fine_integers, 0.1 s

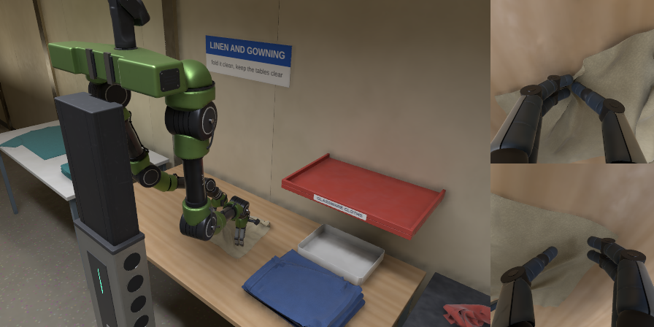R 463 -90 50, 0 0 -100, -88 -48 0, 44, tips 0 -31 145, 12 30 147, -12 30 147. L 549 137 17, 0 0 -100, 94 -34 0, 0, tips 0 7 145, 12 -7 146, -12 -9 146. Base. Camera -600 -1007 1107, 69 58 -43, 65 -76 1
46262,-8953,5039,26994,-16069,-50,4363,0,-3066,14543,1151,3033,14655,-1152,2981,14667,54853,13686,1731,25747,17973,-56,0,0,737,14515,1152,-714,14610,-1152,-941,14584,0,0,0

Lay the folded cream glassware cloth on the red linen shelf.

49033,-8994,5390,26904,-16260,3,4394,0,-3083,14543,1152,3024,14647,-1152,2990,14664,54745,13695,1467,25777,17965,-79,0,0,-1987,12764,1151,1389,13537,-1152,1137,13550,-7,-2,0
